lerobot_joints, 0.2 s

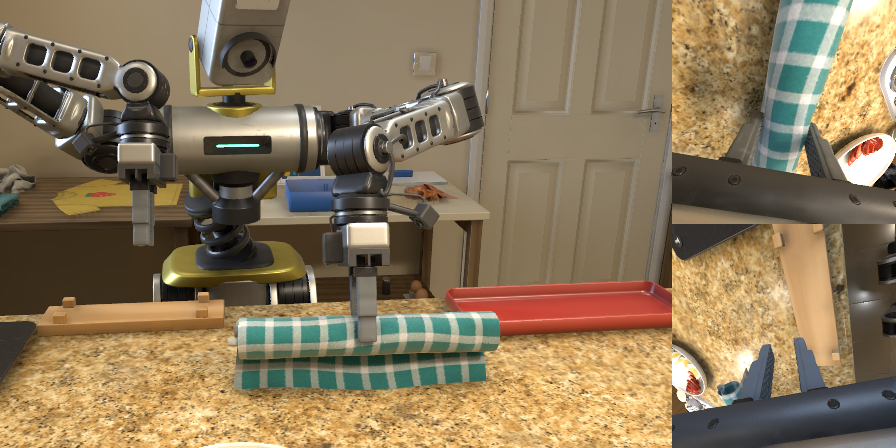R joints 139 41 -118 125 -76 74 -8, 388 -149 132, 33 -3 -94, -94 10 -33, 24. L joints 107 21 -107 70 95 -71 -47, 606 106 75, 34 -3 -94, 94 -10 34, 46. Torso joints 370. Base. Camera 1312 -84 415, -94 21 -28, 21 98 2
{"right_j1.pos": 139.4, "right_j2.pos": 41.1, "right_j3.pos": -118.1, "right_j4.pos": 125.2, "right_j5.pos": -75.9, "right_j6.pos": 73.6, "right_j7.pos": -8.1, "right_grip.pos": 22, "left_j1.pos": 107.3, "left_j2.pos": 20.5, "left_j3.pos": -107.2, "left_j4.pos": 70.3, "left_j5.pos": 95.3, "left_j6.pos": -70.8, "left_j7.pos": -46.6, "left_grip.pos": 42, "t1.pos": 369.9, "forward.pos": 0.0, "left.pos": 0.0, "turn_left.pos": 0.0}

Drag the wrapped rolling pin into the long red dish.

{"right_j1.pos": 139.5, "right_j2.pos": 41.1, "right_j3.pos": -118.1, "right_j4.pos": 125.1, "right_j5.pos": -75.8, "right_j6.pos": 73.7, "right_j7.pos": -8.2, "right_grip.pos": 22, "left_j1.pos": 111.0, "left_j2.pos": 25.3, "left_j3.pos": -106.8, "left_j4.pos": 72.2, "left_j5.pos": 100.3, "left_j6.pos": -76.1, "left_j7.pos": -50.8, "left_grip.pos": 27, "t1.pos": 369.2, "forward.pos": -0.1, "left.pos": 0.0, "turn_left.pos": 0.0}
